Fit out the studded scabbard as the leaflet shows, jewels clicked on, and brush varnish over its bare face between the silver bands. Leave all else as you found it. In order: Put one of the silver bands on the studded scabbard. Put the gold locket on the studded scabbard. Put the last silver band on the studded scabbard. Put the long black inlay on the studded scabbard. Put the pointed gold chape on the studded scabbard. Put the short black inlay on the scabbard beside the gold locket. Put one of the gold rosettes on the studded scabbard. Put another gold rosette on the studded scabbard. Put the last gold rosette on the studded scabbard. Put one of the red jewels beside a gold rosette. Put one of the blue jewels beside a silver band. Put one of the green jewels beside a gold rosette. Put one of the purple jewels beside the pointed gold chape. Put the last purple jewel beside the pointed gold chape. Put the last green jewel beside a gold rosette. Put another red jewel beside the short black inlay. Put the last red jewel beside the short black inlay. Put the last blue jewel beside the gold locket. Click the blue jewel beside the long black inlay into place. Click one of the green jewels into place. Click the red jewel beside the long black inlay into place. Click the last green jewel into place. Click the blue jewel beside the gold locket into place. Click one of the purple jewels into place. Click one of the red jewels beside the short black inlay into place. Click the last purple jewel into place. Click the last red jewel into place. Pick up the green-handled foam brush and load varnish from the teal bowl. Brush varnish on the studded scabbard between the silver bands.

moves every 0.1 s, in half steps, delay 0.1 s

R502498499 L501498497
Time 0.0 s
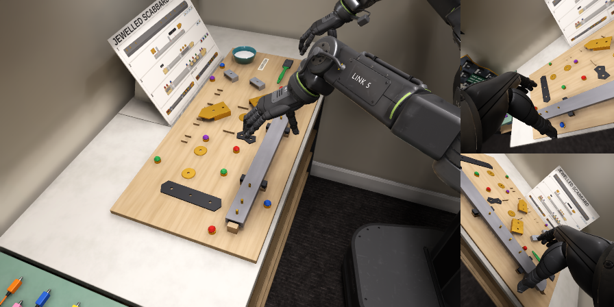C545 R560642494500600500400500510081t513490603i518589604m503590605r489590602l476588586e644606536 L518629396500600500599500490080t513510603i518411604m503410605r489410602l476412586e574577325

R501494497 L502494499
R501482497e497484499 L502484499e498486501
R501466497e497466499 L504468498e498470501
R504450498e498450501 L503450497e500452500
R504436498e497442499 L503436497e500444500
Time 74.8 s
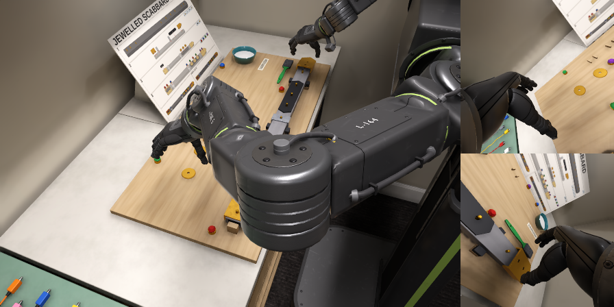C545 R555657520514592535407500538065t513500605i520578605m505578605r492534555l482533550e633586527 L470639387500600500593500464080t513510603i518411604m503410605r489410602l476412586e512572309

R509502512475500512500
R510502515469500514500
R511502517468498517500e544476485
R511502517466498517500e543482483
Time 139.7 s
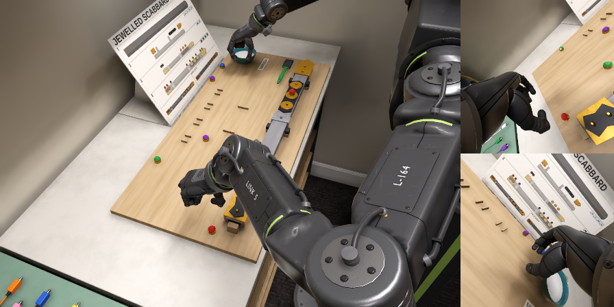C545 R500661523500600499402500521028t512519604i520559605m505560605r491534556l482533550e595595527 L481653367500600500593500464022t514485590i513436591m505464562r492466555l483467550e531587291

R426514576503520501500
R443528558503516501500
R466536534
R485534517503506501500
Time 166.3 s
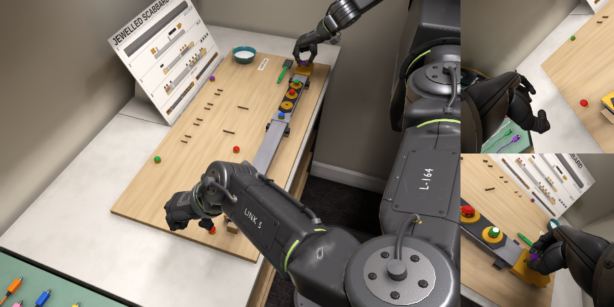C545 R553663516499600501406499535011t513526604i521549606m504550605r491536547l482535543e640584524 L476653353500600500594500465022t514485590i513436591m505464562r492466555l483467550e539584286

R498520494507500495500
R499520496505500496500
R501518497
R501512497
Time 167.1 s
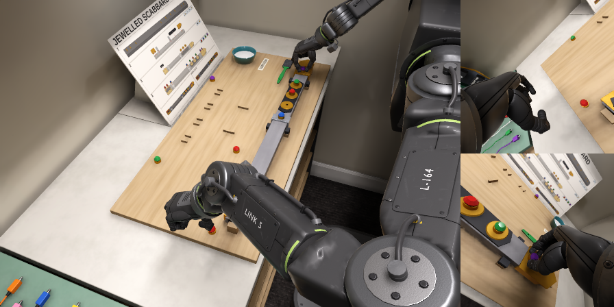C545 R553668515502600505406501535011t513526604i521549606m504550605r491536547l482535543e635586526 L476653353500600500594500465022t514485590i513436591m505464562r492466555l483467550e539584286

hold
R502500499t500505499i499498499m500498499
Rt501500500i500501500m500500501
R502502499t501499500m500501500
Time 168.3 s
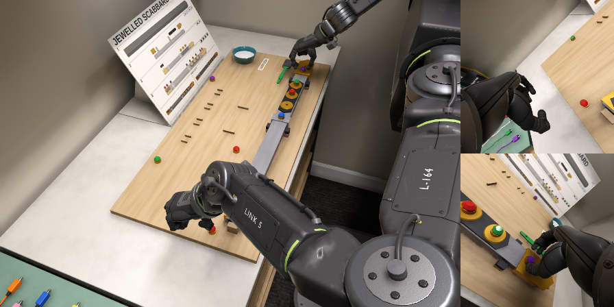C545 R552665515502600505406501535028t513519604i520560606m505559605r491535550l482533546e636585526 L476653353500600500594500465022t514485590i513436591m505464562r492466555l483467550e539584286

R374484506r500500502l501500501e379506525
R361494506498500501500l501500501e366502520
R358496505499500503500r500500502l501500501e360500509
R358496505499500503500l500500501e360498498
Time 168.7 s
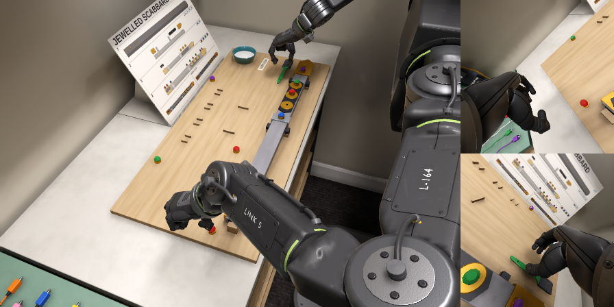C545 R532662516503600503406501535029t513519604i520560606m505559605r491534554l482533549e618586530 L476653353500600499594500465022t514485590i513436591m505464562r492466555l483467550e539585286

R358496505499500503500r500500501l500500501
R357496506499500503500r500499501
R357498506498500505500
R357498506
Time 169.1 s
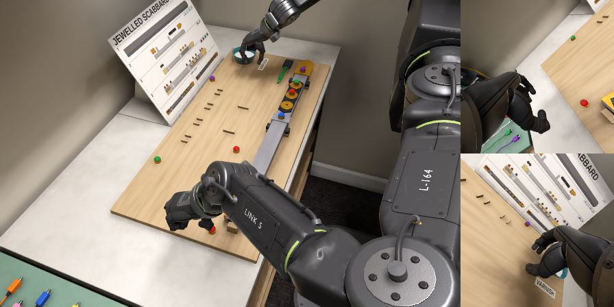C545 R505661517502600501406502535029t513519604i520560606m505559605r492534555l482533550e590586527 L476653353500600500594500465022t514485590i513436591m505464562r492466555l483467550e539585286

R360500505e378510451
R377512504499500503500e387516445
R401524504e404522445
R439534504
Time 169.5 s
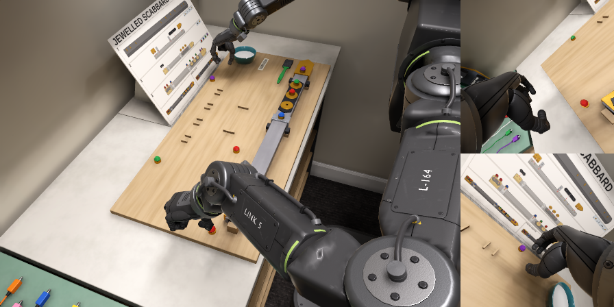C545 R485662517502600500406501535029t513519604i520560606m505559605r492534556l482533550e575588521 L476653353500600500594500465022t514485590i513436591m505464562r492466555l483467550e539585286

R471536503
R493526503
R501514502
hold
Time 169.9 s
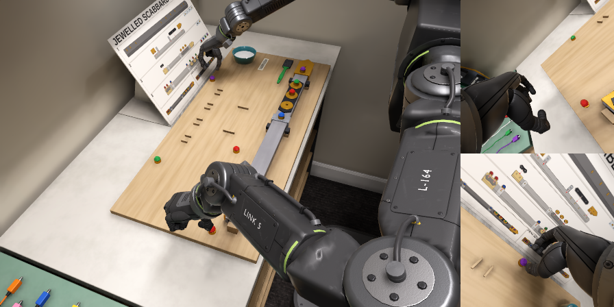C545 R477667517501600500406501534029t513519604i520560606m505559605r492534556l482533550e567592516 L476653353500600500594500465022t514485590i513436591m505464562r492466555l483467550e539584286

hold
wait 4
R504498500
hold
hold
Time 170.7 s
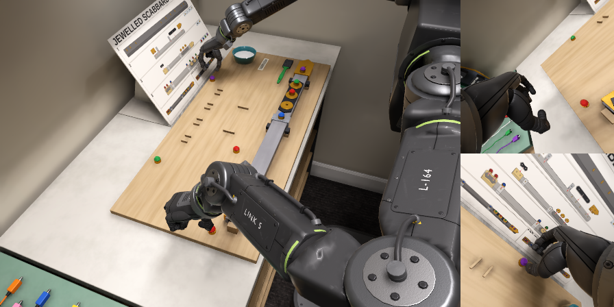C545 R477668518501600500406501535029t513519604i520560606m505559605r492534556l482533550e567592516 L476653353500600500594500465022t514485590i513436591m505464562r492466555l483467550e539584286

hold
R502510499
R502524499501502502500
R502540499
R502546499
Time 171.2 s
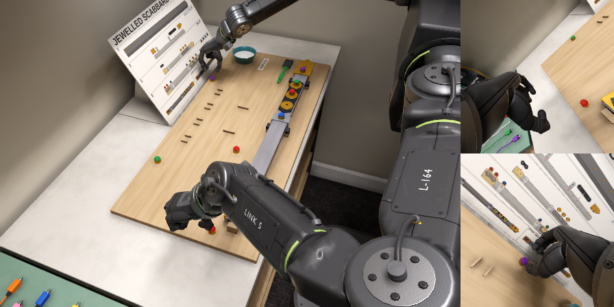C545 R477670518500600500406500535029t513519604i520560606m505559605r492534556l482533550e567594515 L476653353500600500594500465022t514485590i513436591m505464562r492466555l483467550e539584286

R502542499
R501530497t500502500i500496499m500497500
R502518499t500505500i500493499m500495500
R502508499i500494500m500495500
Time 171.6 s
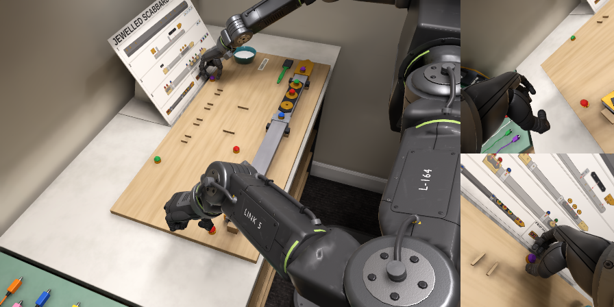C545 R477676518500600500406500535027t513519604i520559606m505559605r492534556l482533550e566597514 L476653353500600500594500465022t514485590i513436591m505464562r492466555l483467550e539584286

R503504501t500504500i500496500m500495500
Rt500504500i500496500m500495500
Ri500495500m500495500
Rt499499500i500495500m500499500
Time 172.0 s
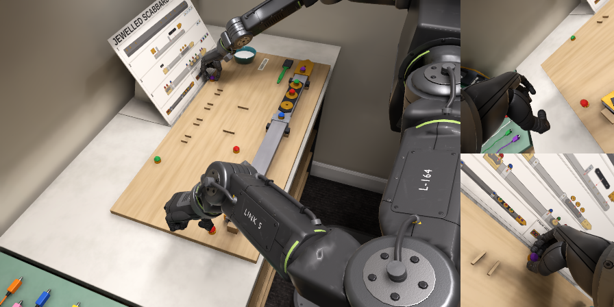C545 R477678518500600500407500535016t513524604i520552605m505552606r492534556l482533550e565598513 L476653353500600500594500465022t514485590i513436591m505464562r492466555l483467550e539584286

Rt499501500i500499500m500498499
Rt500508498i499498499m500496498r500500499l500500499
Rt502514496i499497498m499494497r500500497l501500498
Rt502517495i499494498m499493497
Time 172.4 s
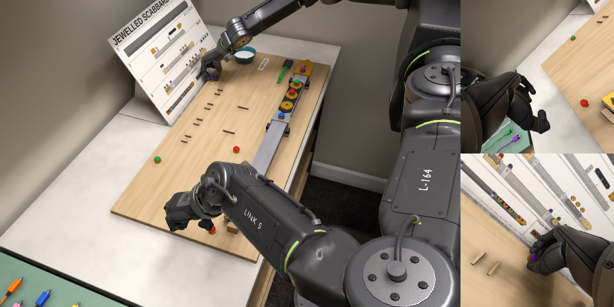C545 R477678518500600500406500535014t513524605i520550605m506551605r492534556l482533550e565598513 L476653353500600500594500465022t514485590i513436591m505464562r492466555l483467550e539584286

Rt502515495i499494498r500500497l501500498
Rt501514496i499493498m500492497l501500498
R504490499r500500498
R504478499t500513496r500500498l500500498
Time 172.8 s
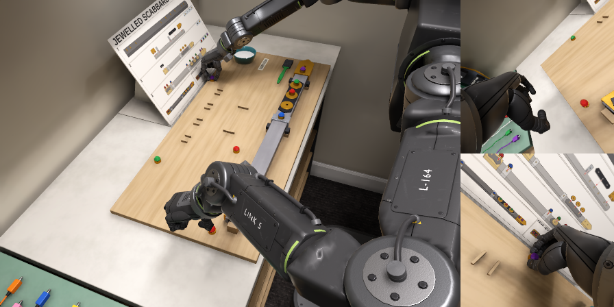C545 R477678518500600500406500535011t514527604i520550605m505551605r492534552l483533547e565598513 L476653353500600500594500465022t514485590i513436591m505464562r492466555l483467550e539584286

R506452500e512470515
R513422501r500500498l500500498e520452524
R537412503e547444540
R572422504e573448551
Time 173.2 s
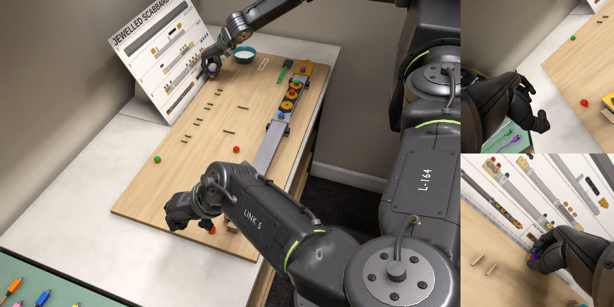C545 R477672518500600501406500535011t514526604i520549605m505550605r492533550l482533545e567594515 L476653353500600500594500465022t514485590i513436591m505464562r492466555l483467550e539585286

R608450508r500501498l500501499e599462556
R630474510
R640490508
R642498507
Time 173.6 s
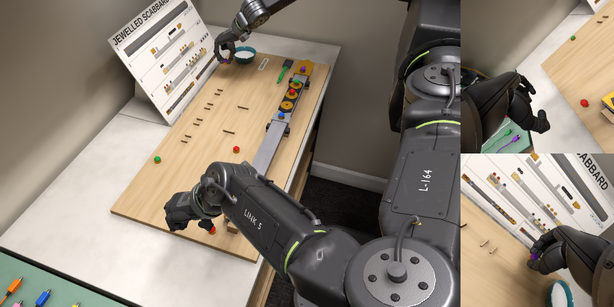C545 R495661519499600501407499536011t514526604i520549605m505550605r492534548l482534544e587587526 L476653353500600500594500465022t514485590i513436591m505464562r492466555l483467550e539584286

R642500507500498500500
R642502507
R642502507t499514496r500501499l500501499
R644502507
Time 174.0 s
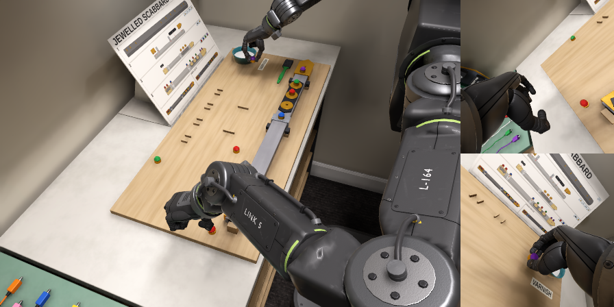C545 R515661520499600501406498535011t514526604i520549605m505550605r492534548l482534544e604587530 L476653353500600500594500465022t514485590i513436591m505464562r492466555l483467550e539584286

R642500507
R642502507
R633500506
R621500507e619492458
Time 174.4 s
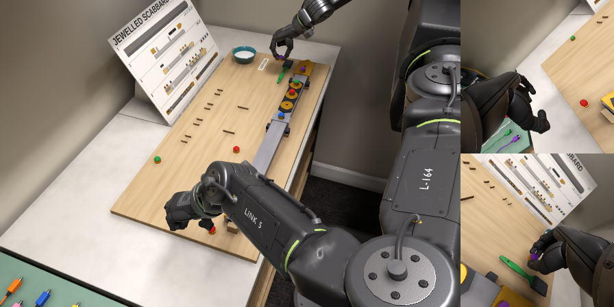C545 R538661522498600501406498535011t513526604i520549605m505551606r492535547l482535543e627586528 L476653353500600500594500465022t514485590i513436591m505464562r492466555l483467550e539584286

R596506504
R563514502500500500500
R536518499
R515512501
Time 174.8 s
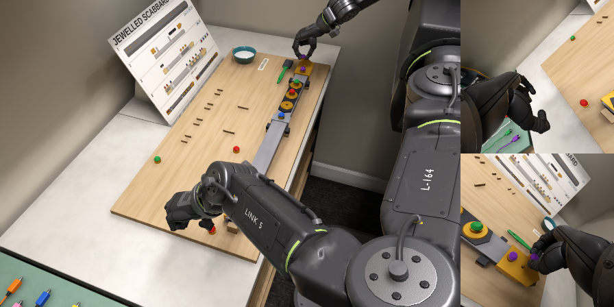C545 R555662523498600501406498535011t513526604i520549605m505551606r492535547l482535543e645585522 L476653353500600500594500465022t514485590i513436591m505464562r492466555l483467550e539585286

hold
hold
hold
R501502497502500499500
R501508497504500500500
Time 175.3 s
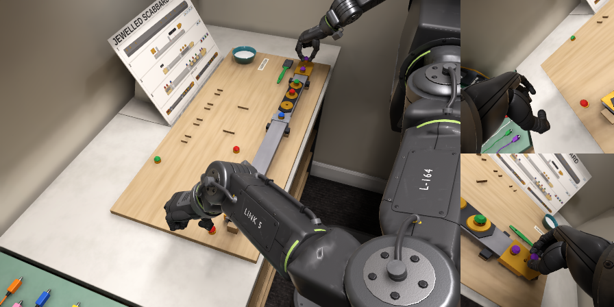C545 R556663523499600501406498535011t513526604i520549605m505551606r492535547l482535543e645585522 L476653353500600500594500465022t514485590i513436591m505464562r492466555l483467550e539585286

R499514496505500502500
R499518496505500502500
R499518496505500502500
R501516497
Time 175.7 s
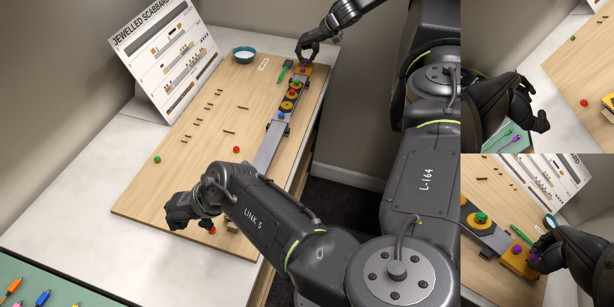C545 R556665523498600504406497535011t513526604i520549605m505551606r492535547l482535543e644585523 L476653353500600500594500465022t514485590i513436591m505464562r492466555l483467550e539585286

R501514497
R501510497
hold
hold
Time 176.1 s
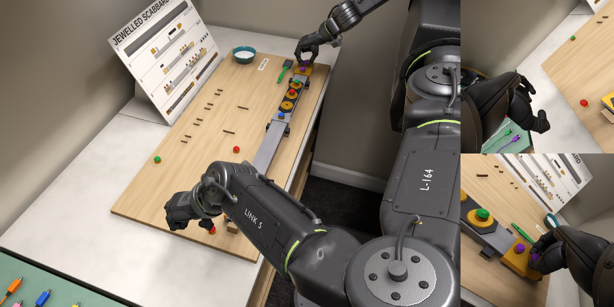C545 R556668522497600506406496535011t512526604i520548605m505551606r492535547l482535543e642585524 L476653353500600500594500465022t514485590i513436591m505464562r492466555l483467550e539585286

hold
R504502499
R504498499
R505498496499500503500t502514495i499497498r499501500
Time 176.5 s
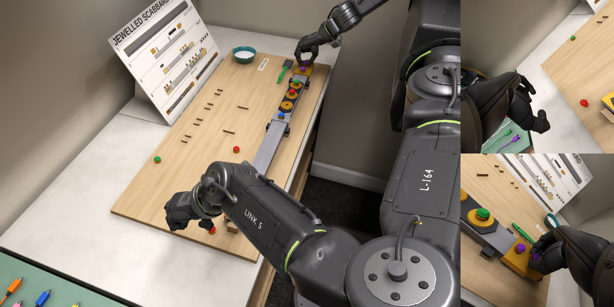C545 R556668522497600506406496535010t512526604i520547605m505551606r492535547l482535543e642585524 L476653353500600500594500465022t514485590i513436591m505464562r492466555l483467550e539585286

R506500493500500504500
R506504493
R502506495500500504500
R501508497
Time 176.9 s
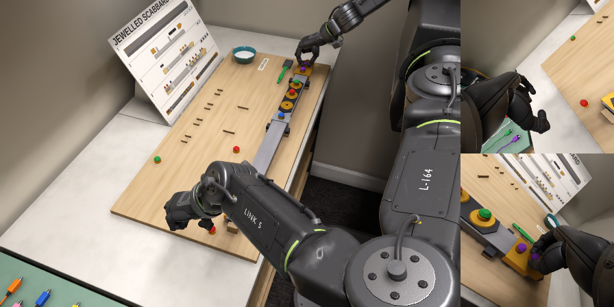C545 R556668522496600505406494535010t513527604i520549604m505551606r491536547l482535543e643585523 L476653353500600500594500465022t514485590i513436591m505464562r492466555l483467550e539585286

R501508497
hold
hold
hold
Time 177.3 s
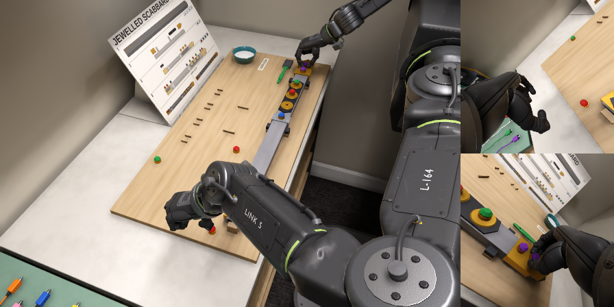C545 R556669521495600505407493535010t514527604i519549604m505551606r491536547l482535543e642585523 L476653353500600500594500465022t514485590i513436591m505464562r492466555l483467550e539585286

hold
Lt500502503i500497505m500500504
Rt499513496m500490496 Lt500508510i501489511m499496519
Lt501517513i503481513m499476537
Lt500522509i503482507m499454536
Li505488501m500456521
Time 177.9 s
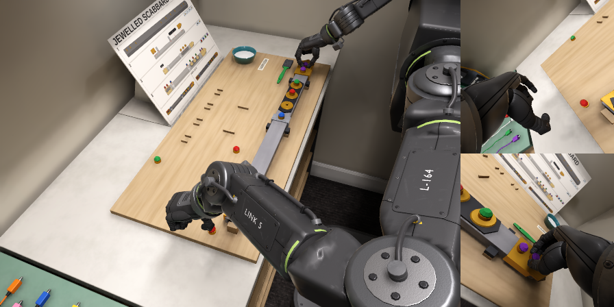C545 R556669521495600505407493535010t513527604i519549604m506551606r491536547l482535543e642586523 L476653353500600500594500465039t514493600i514423603m504459584r492466555l483467550e539585286

Lt499508499i504495499m502469505
Lt499503499i503497500m501486500
hold
hold
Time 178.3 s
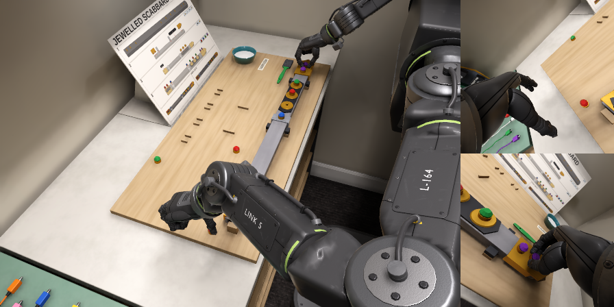C545 R556669521495600505407493535010t513527604i519548604m506551606r491536547l482535543e642586523 L476653353500600500594500465080t513509603i519411604m505411605r492466555l483467550e539585286

hold
hold
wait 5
R502504499t500507498i500498500m499494498 L494500513t500490501i500508501m500505500
Rt500501500i500499500m500499500 L488502530t500485501i500513501m500511500
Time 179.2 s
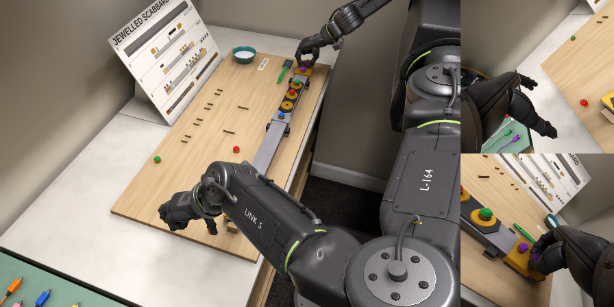C545 R556669521495600505407493535011t513527604i520549604m506551606r491536547l482535543e642586523 L476653353500600500594500465080t513508604i520413605m505411605r492466555l483467550e538585286

Rt500499500i500501500m500501500 L474504559t500485501i500513500m500512500
Rt500498500i500502500m500501500 L462506585t500487500i500511500m500512500
Rt500498500i500502500m500502500 L452508609t500486500i500512500m500512500
Rt500496500i500503499m500502499 L448508621t500488500i500512500m500512500
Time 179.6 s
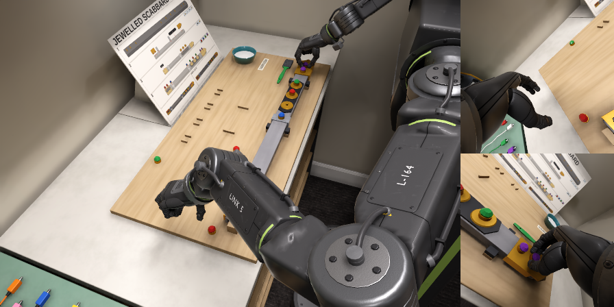C545 R556669521495600505407493535014t513526604i520550605m506554606r491536547l482535543e642586523 L471654363500600500594500465052t513491604i520428605m505425605r492466555l483467550e531586291

R503490501t500492500i500507500m500507499r500499502l500500501 L446508628t500495500i500510500m500512500
R501472502t500490501i500507501r500498505l500498504 L446508628t500497500i500505500m500505500e408520606
R487440505499500498500i500506501m500504500r500500504l500499503 L446508628t500498500i500503500m500505500e417516611
R470418512497500497500t500498501r500500502l501499505 L446508626m500501500e425512617
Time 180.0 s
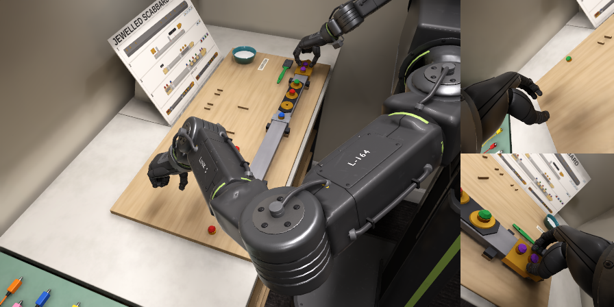C545 R556665522495600505407494535029t512517604i520558605m506560605r491534551l481533546e644585523 L460656386501600499594499465031t513482604i520440605m505438605r492466555l483467550e511591311

R447422518493500494500t500502500r500500502 L444506627t500493499i500504499m500504499r500500499l500500499
R433442526493500492500r500500503l501499503 L442508627t500499500i500501500m500501500r500500501l500501500
R436464523493500494500r500500502 L442510627t500496499i500502499m500503499r499500500
R450480519496500495500r500500502l500500501 L444516622t500502500i500498500m500500501r500500501l500500501
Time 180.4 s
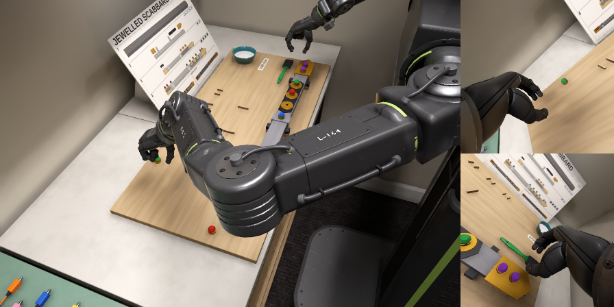C545 R546655525499600501406499535029t512519604i520559605m506560605r491535554l482533549e639585525 L450657407501600499594499465025t513479604i520442605m505440605r492466555l482468550e501594331

R471488509 L457532600
L472546571i500498501
R499496498r500499501 L485550540
L493544516
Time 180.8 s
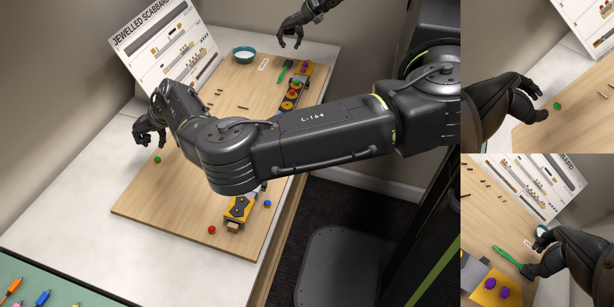C545 R542654527500600500406500535028t512519604i520559605m506560605r491534555l482533550e635585526 L445663421501600499594499465027t513480604i520440605m505440606r492466556l482467550e498597345

L496528501
hold
hold
L501500497
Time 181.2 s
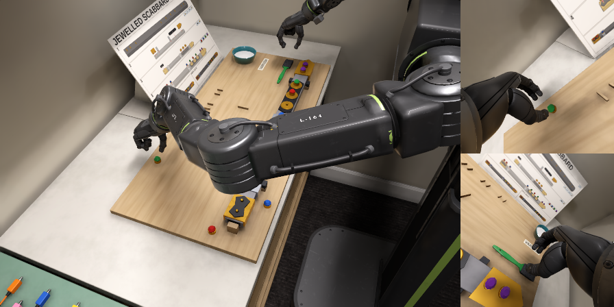C545 R542654527500600500406500535028t512519604i520559605m506560605r491534555l482533550e635585526 L444668422500600499594500465027t513480604i520440605m505440606r492466556l482467550e499601349

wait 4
R500498496 L500498496
L500498494
hold
R499498496
